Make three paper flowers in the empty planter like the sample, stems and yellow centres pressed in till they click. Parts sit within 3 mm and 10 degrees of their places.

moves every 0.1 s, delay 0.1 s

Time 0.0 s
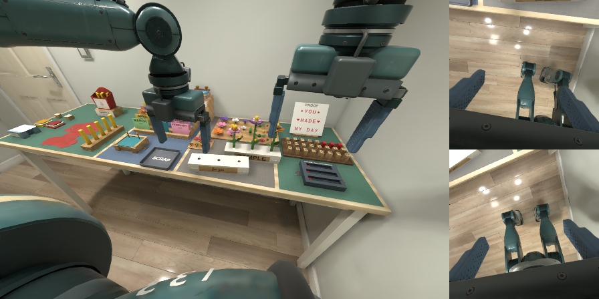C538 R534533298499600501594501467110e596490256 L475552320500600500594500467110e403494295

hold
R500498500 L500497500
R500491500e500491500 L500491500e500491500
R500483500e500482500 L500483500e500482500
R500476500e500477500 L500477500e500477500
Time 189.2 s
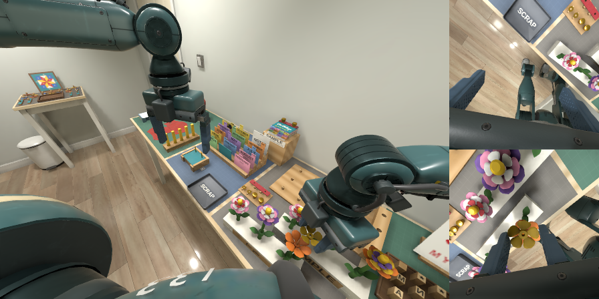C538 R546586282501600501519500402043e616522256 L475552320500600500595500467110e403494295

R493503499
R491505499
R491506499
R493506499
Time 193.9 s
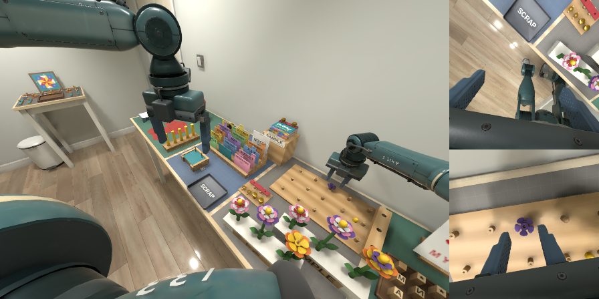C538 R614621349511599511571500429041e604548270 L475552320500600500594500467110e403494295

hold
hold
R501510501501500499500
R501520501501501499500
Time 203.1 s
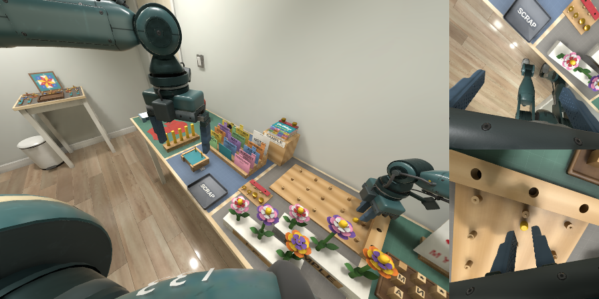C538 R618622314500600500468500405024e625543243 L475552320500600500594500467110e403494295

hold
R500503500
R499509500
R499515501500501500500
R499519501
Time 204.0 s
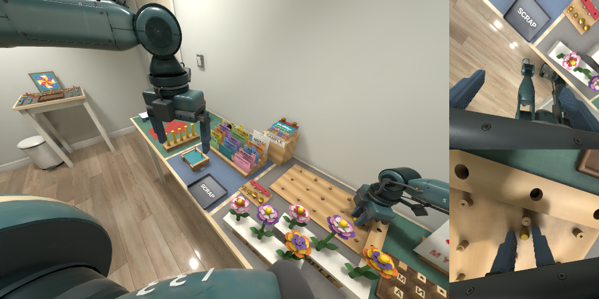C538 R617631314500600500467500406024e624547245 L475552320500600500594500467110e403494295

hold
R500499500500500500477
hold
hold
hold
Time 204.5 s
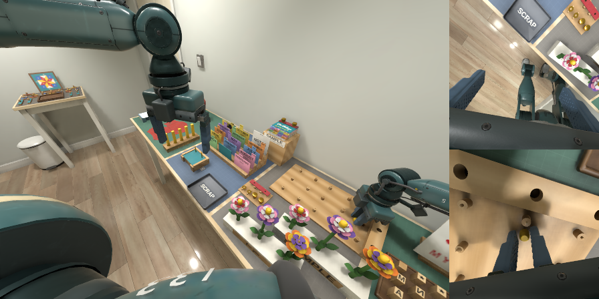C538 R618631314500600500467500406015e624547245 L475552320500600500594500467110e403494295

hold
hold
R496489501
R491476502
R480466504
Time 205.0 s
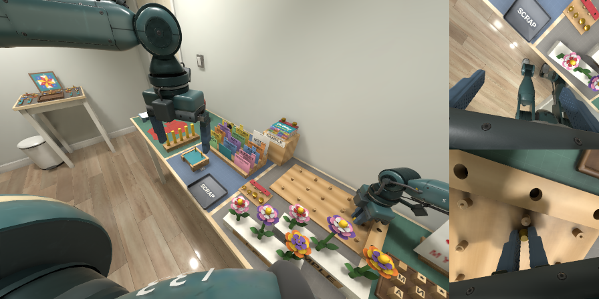C538 R617629314500600500467500406013e624547245 L475552320500600500594500467110e403494295

R469462505
R462461505
R459462503500500500500
R457464499e495480509
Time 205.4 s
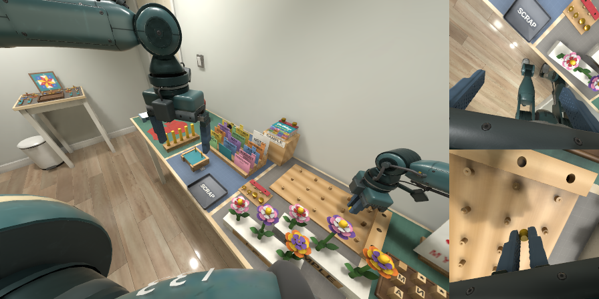C538 R607616316500600500467500406013e624540246 L475552320500600500594500467110e403494295

R456465496e494480510
R455467493
R455469489
R456470485
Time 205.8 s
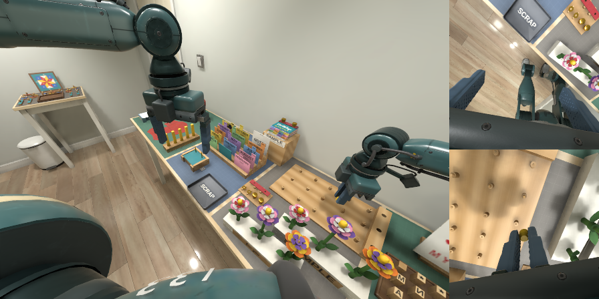C538 R586599315500600500467500406013e622533250 L475552320500600500594500467110e403494295

R455472482
R456475477500501500500
R457478473
R458481468
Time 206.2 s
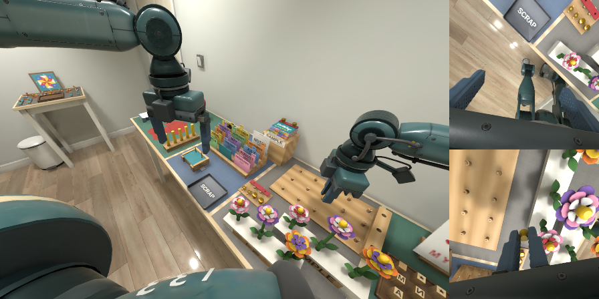C538 R567587307500600501466501406013e619527253 L475552320500600500594500467110e403494295

R460485465e492486507
R464494461e491488507
R469502461
R479510470
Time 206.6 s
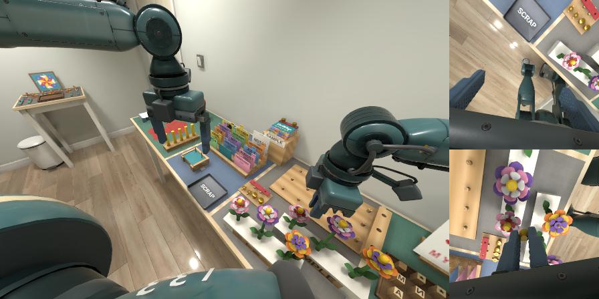C538 R550581292500600501466501406013e616521256 L475552320500600500595500467110e403494295

R488515481
R495512491
hold
R500501500
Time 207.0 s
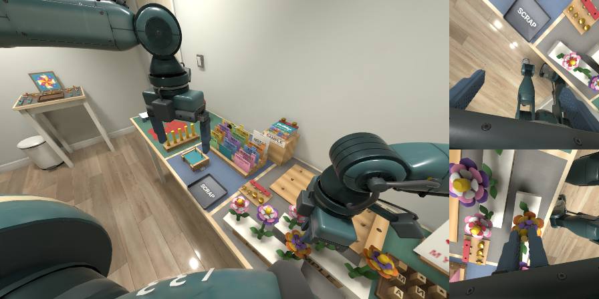C538 R544585282500600500466500406013e614522258 L475552320500600500594500467110e403494295

hold
hold
R498502500
R496505500
R495508499
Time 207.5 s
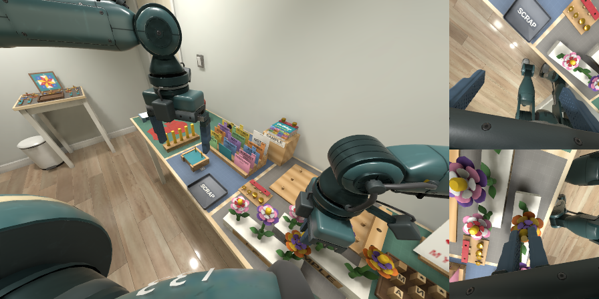C538 R543586282500600500466500406013e614522258 L475552320500600500594500467110e403494295

R496508499
R498506500
R499504500
R500504500
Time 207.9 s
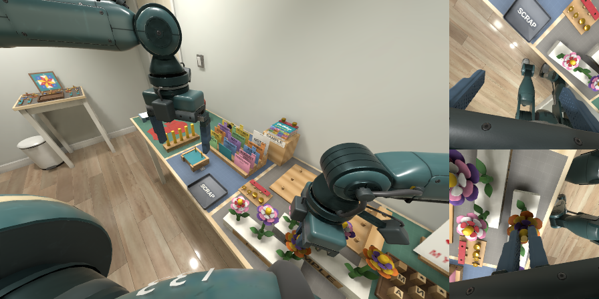C538 R542589282500600500466500406013e613524260 L475552320500600500594500467110e403494295

R500505500
hold
R500501500
hold
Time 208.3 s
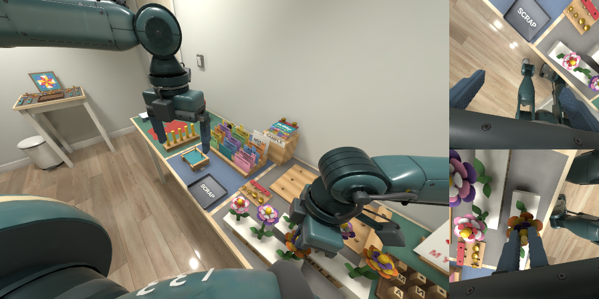C538 R542591282500600500466500406013e613525260 L475552320500600500594500467110e403494295

hold
R500500500500500500510
R500500500500500500509
hold
hold
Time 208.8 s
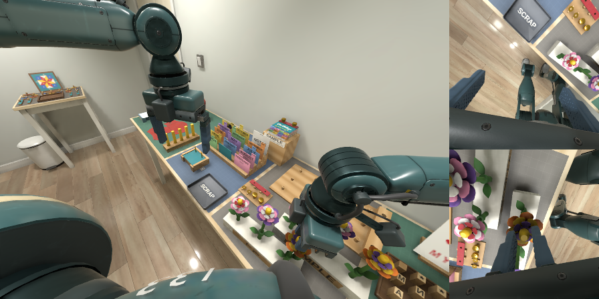C538 R542591282500600500466500406022e613525260 L475552320500600500594500467110e403494295

R500497500
R500492500
R500490500
R500494500
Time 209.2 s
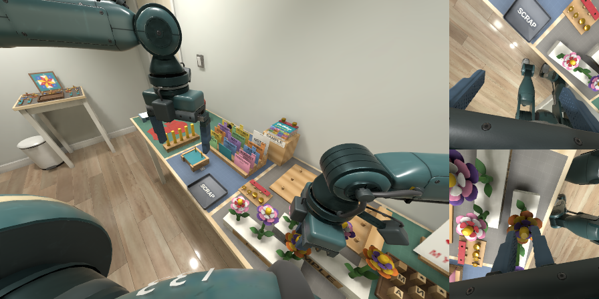C538 R542589282500600500466500406022e613524260 L475552320500600500594500467110e403494295

R500497500
hold
hold
R500500500500500500478
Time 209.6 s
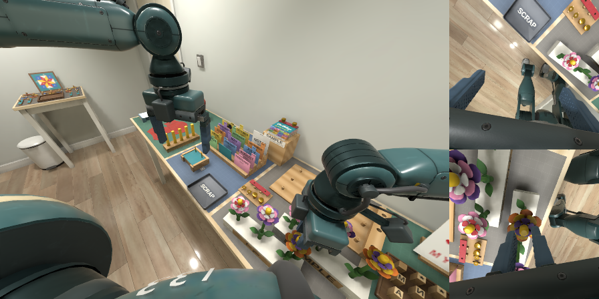C538 R542587282500600500466500406022e613523260 L475552320500600500594500467110e403494295

hold
hold
hold
R500501500
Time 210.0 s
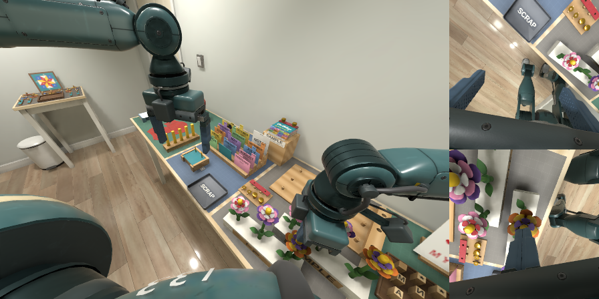C538 R542587282500600500466500406000e613523260 L475552320500600500594500467110e403494295

R500503500
R500506500
hold
hold
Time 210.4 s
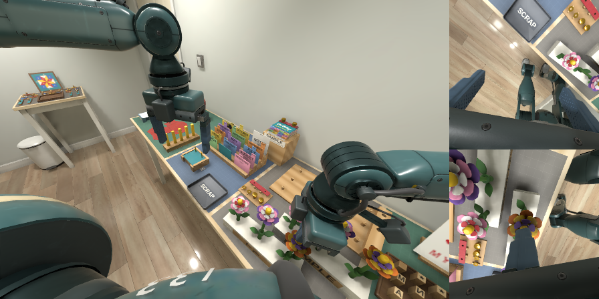C538 R542588282500600500466500406000e613524260 L475552320500600500594500467110e403494295

hold
R501507500
R500510500
R500513499
R501516500
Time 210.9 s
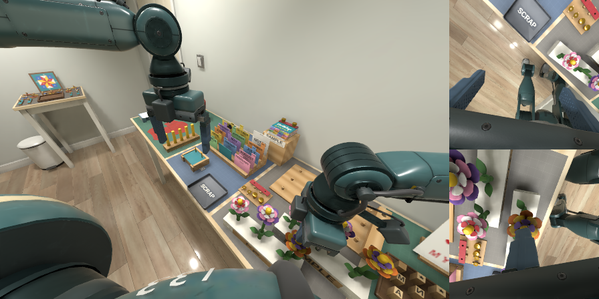C538 R542588282500600501466500406000e613524260 L475552320500600500594500467110e403494295

R501518500
R501519499
R501520499
R501518499
R501511499
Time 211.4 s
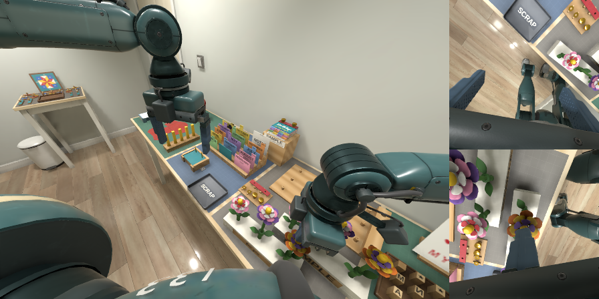C538 R542589283500600502466501406000e614524261 L475552320500600500594500467110e404494295

R501504500e500498500
R501503500
hold
R500503500
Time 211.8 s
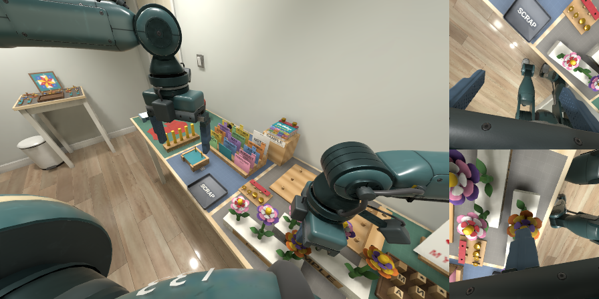C538 R542588282500600500466500406000e613523260 L475552320500600500595500467110e403494295

hold
R501501500
R502492500
R506481499
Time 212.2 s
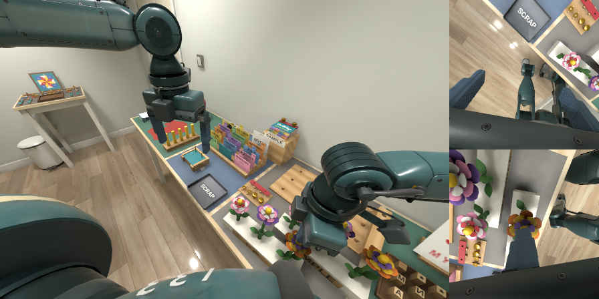C538 R542588282500600500466500406000e613523260 L475552320500600500594500467110e403494295

R515471498
R525467496500500499540
R533466496499500500540
R536467495499500500540
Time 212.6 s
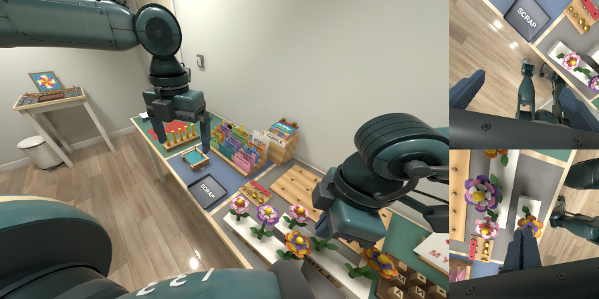C538 R550576281500600500466500406007e618519253 L475552320500600500594500467110e403494295

R536468495500500500540
R533471496500500499540
R527476497499500499540
R519483498499500500540
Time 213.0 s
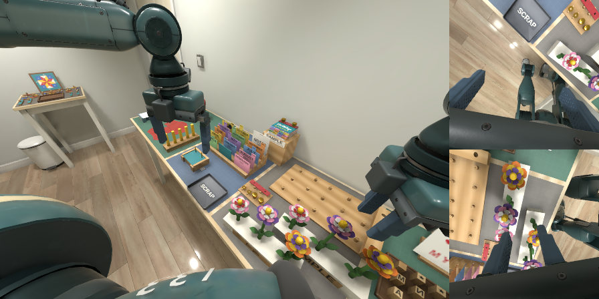C538 R565562279500600500466500406043e625518237 L475552320500600500594500467110e403494295

R510491499500500500540e502497490
R503497499500500499540
R500500500500500499535
hold
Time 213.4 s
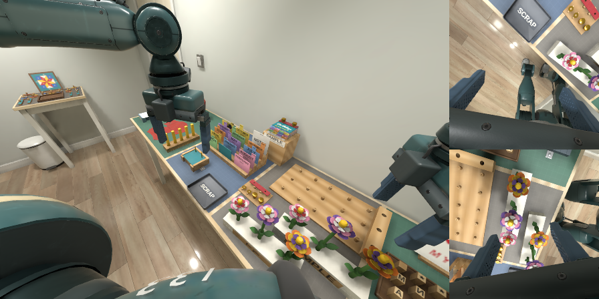C538 R568558278500600500466500406079e626516233 L475552320500600500594500467110e403494295

hold
hold
hold
hold
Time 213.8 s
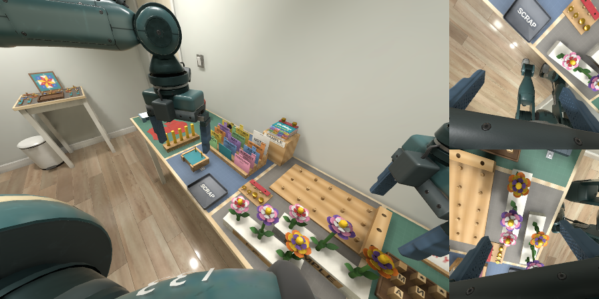C538 R568559279500600500466500406100e626516233 L475552320500600500594500467110e403494295

hold
hold
hold
hold
